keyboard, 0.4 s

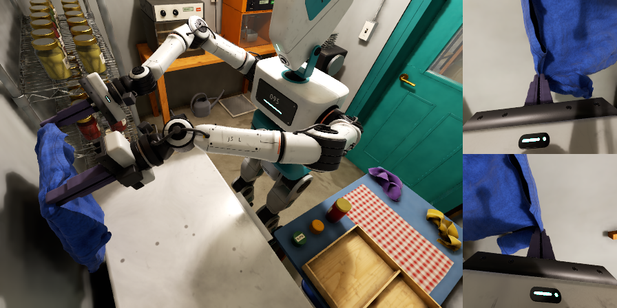R -424 383 414, -78 22 -59, -39 -90 19, 3. L -297 381 213, -85 30 -43, 25 95 16, 3. Base. Camera 1646, 6 73 68, 100 -9 0

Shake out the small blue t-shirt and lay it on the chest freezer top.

R> d16 f44 w9 i3 L> d16 f44 w9 i1 l1 z2
